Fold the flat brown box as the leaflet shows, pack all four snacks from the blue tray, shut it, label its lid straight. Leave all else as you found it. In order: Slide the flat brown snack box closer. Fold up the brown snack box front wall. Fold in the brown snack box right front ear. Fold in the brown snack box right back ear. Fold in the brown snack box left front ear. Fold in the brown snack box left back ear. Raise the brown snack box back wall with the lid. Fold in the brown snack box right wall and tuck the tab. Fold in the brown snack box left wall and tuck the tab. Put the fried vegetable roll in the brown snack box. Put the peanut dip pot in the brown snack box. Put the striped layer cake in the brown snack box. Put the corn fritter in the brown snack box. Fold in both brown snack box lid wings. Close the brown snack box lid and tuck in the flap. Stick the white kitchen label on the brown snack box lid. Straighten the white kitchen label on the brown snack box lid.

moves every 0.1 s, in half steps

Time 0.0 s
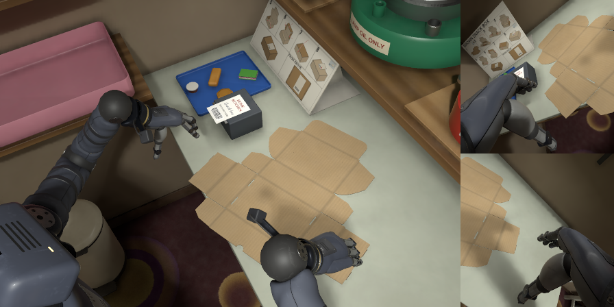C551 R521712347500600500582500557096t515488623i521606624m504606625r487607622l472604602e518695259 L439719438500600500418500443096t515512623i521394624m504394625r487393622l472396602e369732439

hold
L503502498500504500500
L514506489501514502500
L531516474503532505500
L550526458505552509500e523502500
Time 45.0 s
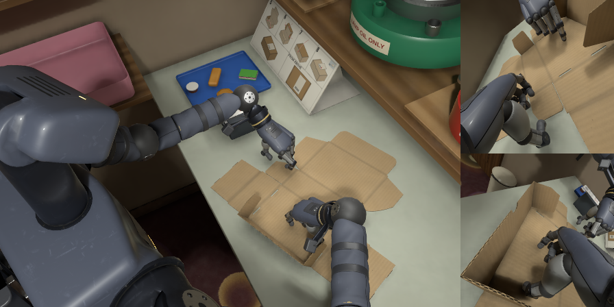C551 R518761392500600501430500572047t514504623i515589624m506543575r490540566l479539560e525709300 L506762449508599493426511566031t516485607i516422607m506456574r491460566l478461560e419710433

Rt498502500i501503500 L504520500
Rt497503500 L504520500
L504516500
L512510493
Rt497502500 L518508487
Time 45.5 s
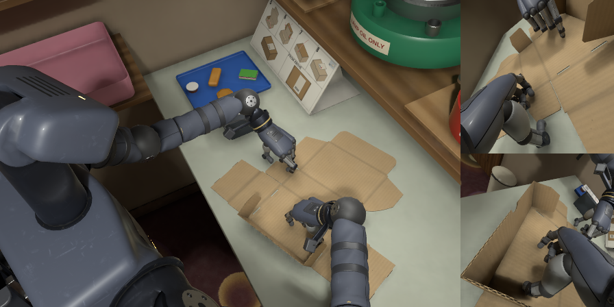C551 R518761392501600501431500572047t514504623i515589624m506543575r490540566l479539560e525709300 L507765448508599493426511566031t516485607i516422607m506456574r491460566l478461560e420710432

L515508491
Ri501503501 L510508494t499499500
L509502495t499498499
Ri501504501 L510496494t499497499
L512488493t499496499
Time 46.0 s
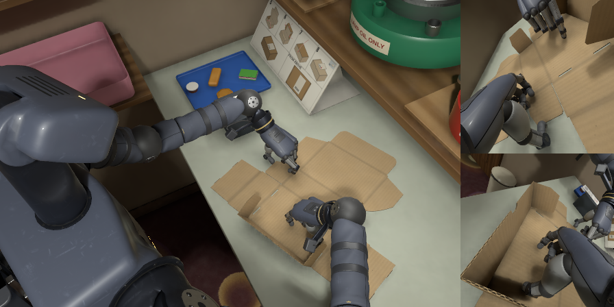C551 R518761392500600501431499572047t514503623i515588624m506543575r490540566l479539560e525709299 L508764447508600494426510566033t516487608i516422607m506456574r491460566l478461560e421710431

Ri500505500 L512482493
L514474489t499495498
Rt497504500i501506500 L515470486t499495497
L520468483t500494497
L522472482
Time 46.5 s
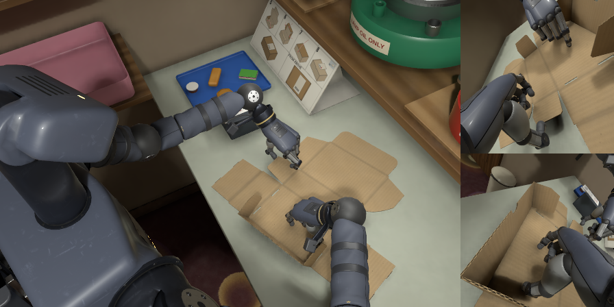C551 R518761392500600501431499572047t514503623i515588624m506543575r490540566l479539560e525709299 L509757446508599494426510566032t515486607i516422607m506456574r491460566l478461560e421709432

Ri501507500 L513480490
L494492506
L478516522
L474536530
Ri502506499 L484552519t501503501
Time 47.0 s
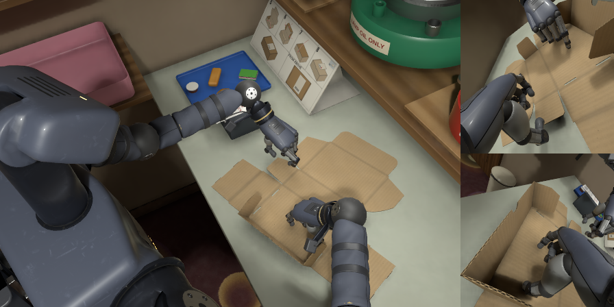C551 R518761392500600501431499572046t514505623i515589625m506543575r490540566l479539560e525709299 L507757447508599493426511566027t515481606i516422607m506456574r491460566l478461560e419710433

L499554505
L517534490
Rt498503501i501503500 L530510480
Ri501502500 L531492479t500501500
Ri500502500 L528484481
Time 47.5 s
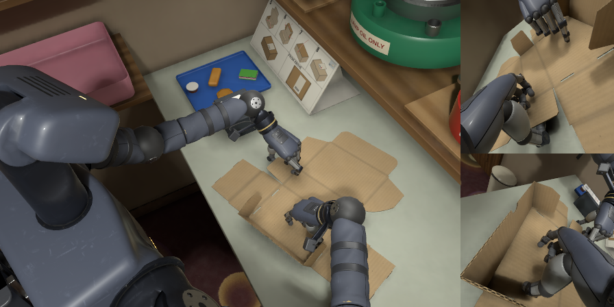C551 R518761392501600500431500572049t514504624i516592624m506543575r490540566l479539560e525709300 L510763444508599493426511566030t516484607i516422607m506456574r491460566l478461560e423710430

Ri500502500 L525474483
Ri500502500 L523468484
Rt498504500i500501500 L525470480
L529476475
Rt498505500 L536484471
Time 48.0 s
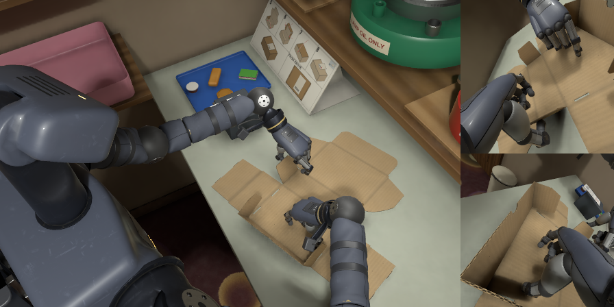C551 R518761392501600500431500572049t514503624i515591624m506543575r490540566l479539560e525709300 L517755439508599493426511566030t516484607i516422607m506456574r491460566l478461560e426709429

Ri500501501 L538494470
L537506468
Ri500500501 L536516471
Rt498506500 L534524475
L529528478
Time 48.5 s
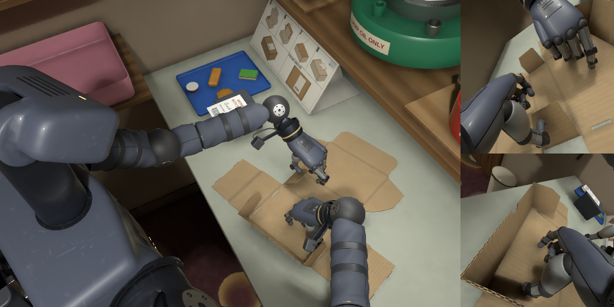C551 R518761392501600501430500572049t514503624i515591624m506543575r490540566l479539560e525709300 L525756431508599493426511566030t516484607i516422607m506456574r491460566l478461560e434708425

Ri500499500 L521532485t499500500
L514532489
L510520497
L504508500
Rt499506500i501498500
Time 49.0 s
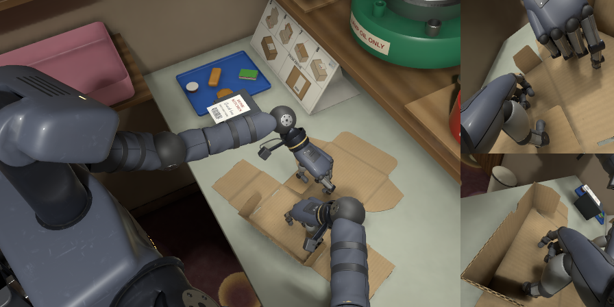C551 R518761392501600500430500572049t514503623i515591624m506543575r490540566l479539560e525709300 L529762427508599493426511566030t515484607i516422607m506456574r491460566l478461560e437707422

Ri501497500 L502504503t501500500
hold
Rt498507500i500496501
Rt499507500 L500500504t501497499i501504500
Rt499508500 L491482512t501495499i501505500
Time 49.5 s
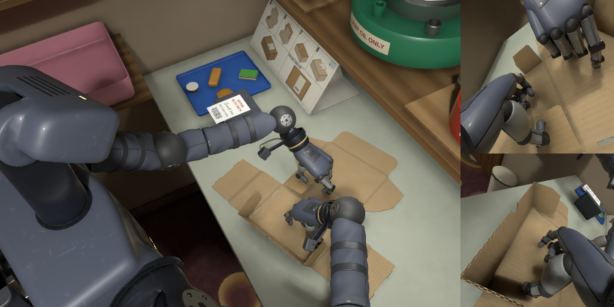C551 R518761392501600500430500572049t514503623i515591624m506543575r490540566l479539560e525709300 L529762427508599493426511566029t516484607i516423607m506456574r491460566l478461560e437707422

Ri500495501 L480464524i500505500
Rt499508500 L470466535t500496500i500505500
Rt499509500 L462478542501500502500t500497500i500505500
Ri500494501 L456494550504502507500i500505500
Rt499510501 L455506553507504512500t500498500i500505500
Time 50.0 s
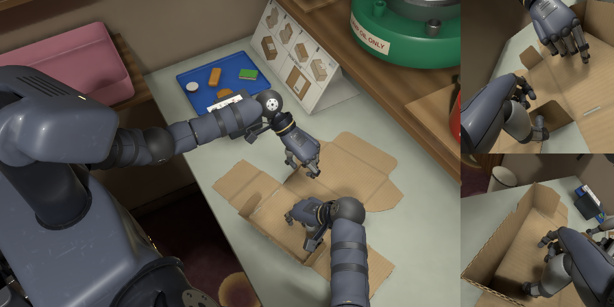C551 R518761392501600501430500572048t514504623i515591624m506543575r490540566l479539560e525709300 L520754436506600495426508567019t517478606i517431608m506456574r491460566l478461560e429708429

L469506538509504511500t501497500i501505500
Rt500511500i501494500 L486504520507504508500t501497500i501505500
Ri501494500 L498502508503502505500t501496500i501505500
Rt500512500 Lt500496500i500505500
Lt500496500i500505500
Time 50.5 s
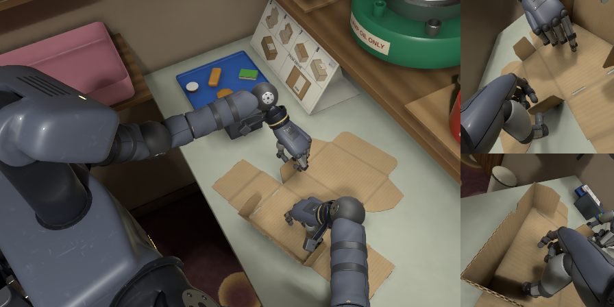C551 R518761392501600501430500572049t514503624i515591624m506543575r490540566l479539560e525709300 L514755442500600500427500569011t518473606i518438608m506456574r491460566l478461560e427707431

Ri501493501 Lt500496500i500505500
Rt500512500 Lt500496500i501505500
Ri501492501 Lt500496500i501505500
Rt499513500 Lt500496500i501505500
Lt500496500i500504500
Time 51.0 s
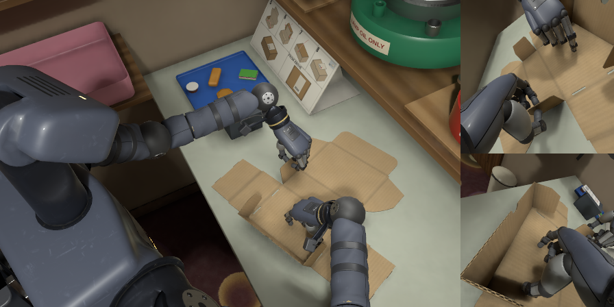C551 R518761392501600501430500572049t514503624i515591624m506543575r490540566l479539560e525709300 L515755442500600500427500569000t517466606i519446608m506456574r491460566l478461560e427707431

Lt500496500i500503500
Ri500491500 Lt500496500
Lt500501499i500501499
Lt501499498i501503498m500500499r500500499l501500499
Lt501496497i501505497m500500497r500500497l501500497
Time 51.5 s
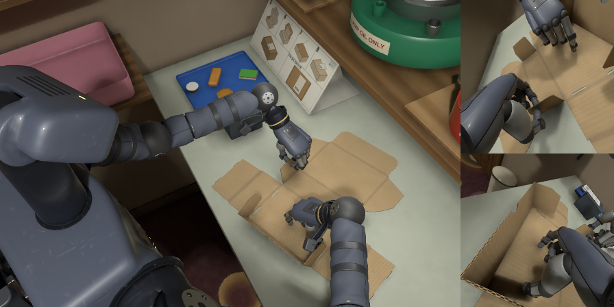C551 R518761392501600500430500572048t514503624i515590624m506543575r490540566l479539560e525709300 L514755442500600500427500569000t518464606i519449608m506456574r491460566l479461559e427707431

Ri501491501 Lt501494497i501506497
Lm500500497r500500497l501500497
Lt500494498i501506497m500500497r500500497l501499497
L501502502502500499500t500494497m500500497
L494492487509500492500m500500497r499500497l500500498
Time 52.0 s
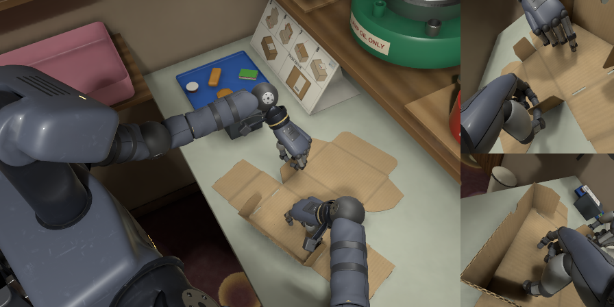C551 R518761392501600501430500572045t514506623i515589624m506543575r490540566l479539560e525709300 L515755442501600500427501569000t518464606i519449608m506456570r491460561l480460555e427707431

L486484473518500484500i501506496m500500497r499500497l500500498
L477482465521500480500
L470488462523500479500m500500497r500499498l500499498
Rt500507500i500493500 L468496463523500479500
Rt500506500i500494500 L467504464523500479500
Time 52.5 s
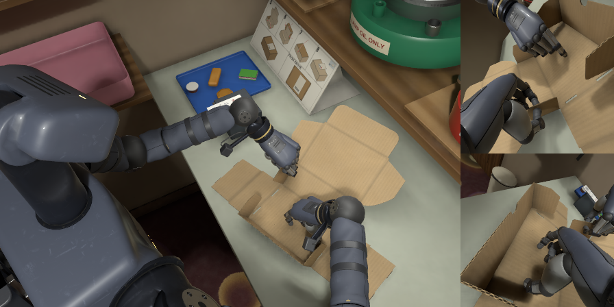C551 R518761393500600501430500572041t514509623i515588624m506543575r490540566l479539560e525709300 L509750434517597518427500569000t517464606i519450608m507455565r490460558l479460552e409717428

L467512464524500478500m500499498r500499499l500499499
L467520464523500477500
Rt500505500i500494500 L470528467522500478500
L474530473521500480500r500499499
Ri500495500 L485522483514500489500
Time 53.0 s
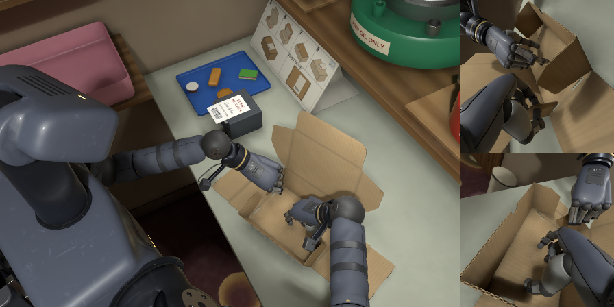C551 R518761393501600501430500572041t513509623i515588624m506543575r490540566l479539560e525709300 L501754425538584539428501569000t517463606i519450608m507454563r490459556l478459551e389724420

hold
Lt502493497r499499500
L503502501500500500500
Ri500495501
hold
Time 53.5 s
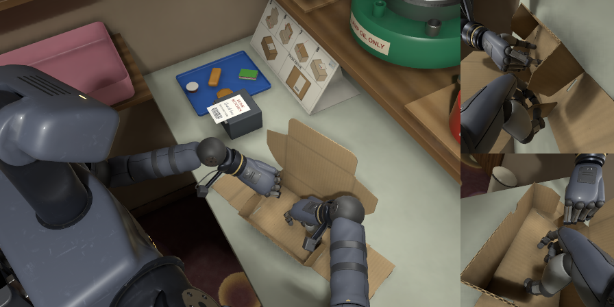C551 R518761393501600501430500571041t514509623i515588624m506543575r490540566l479539560e525709300 L500755424540582542428500569000t517463606i519450608m507454563r490457556l478459551e387724419

Rt499504501i500496501 Lt502492496i502508494m500501500
L502506499t502487493i503513491m500501501r500500501l500500501
L502508499t503483489i504516487
L502508499r500499500
Rt500503500 L503508501t503482490i504517487m500500499r500499499l500500499
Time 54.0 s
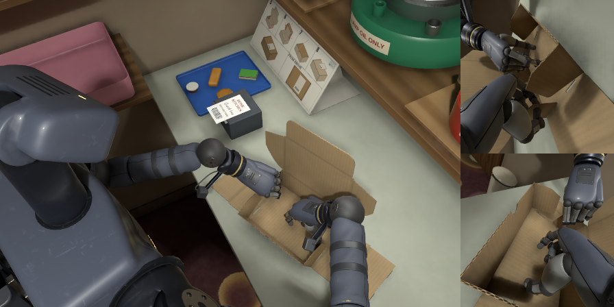C551 R518761392501600501430500572041t513510624i515588624m506543575r490540566l479539560e525709300 L500756424540581542428500569000t517463606i519450608m507455564r490457557l478459552e387724419

L503512501
Rt499502500i500497500 L504518502
L503524505
Rt500501500 L503528505
Ri501498500 L503534505
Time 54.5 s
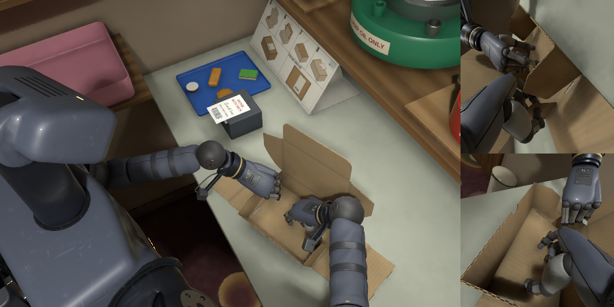C551 R517761392501600501430500572041t513510623i514588624m506543575r490540566l479539560e525709300 L500756423541581542428501569000t517462606i519450608m507455563r490457556l478459551e387725418

L503538505
hold
Ri502498501
Rt500501501 L501532506
hold
R504520495t502499498i501496495
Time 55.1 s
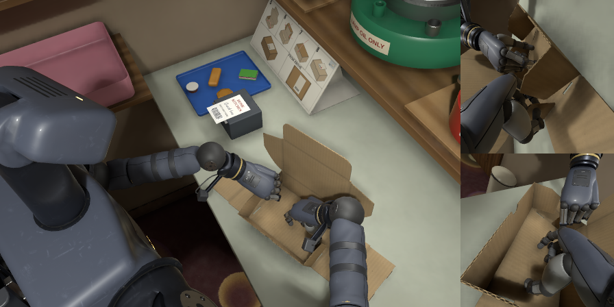C551 R517761392501600501430500572041t513510623i515588624m506543575r490540566l479539560e525709300 L500757423541581542427501569000t516463606i519450608m507455562r490457556l478459551e387725418

R507484496t502502492i501490483
R508440498t504506484
R509406504t502511494i500494500m500500498r500500499l500500499e530466496
R510404501t501516494i501488499m500500497r500500497l501500497
R519416493499500503500t500499498i500500499m500501500r499500500l501500500
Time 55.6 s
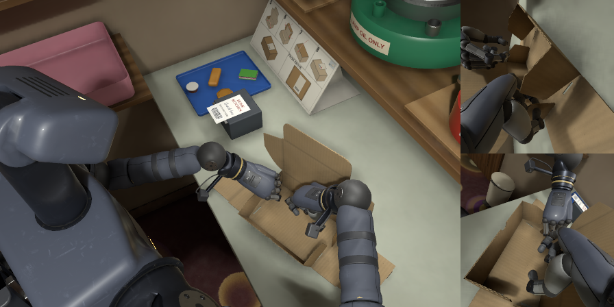C551 R519742391501600501430500572018t516524611i516571612m506543572r490540564l479539558e530703299 L500757423541581542427501569000t516463606i519450607m507455562r490457556l478459551e387725418

R531432481t500500498i501496494m500500499r500500499l500500499
R548458464502502503500t500492498i500507497m500500502r500500502l500500502
R564482447503502505500t500495497i500505498l500500501
R574498437503500505500
R577502434503498505500
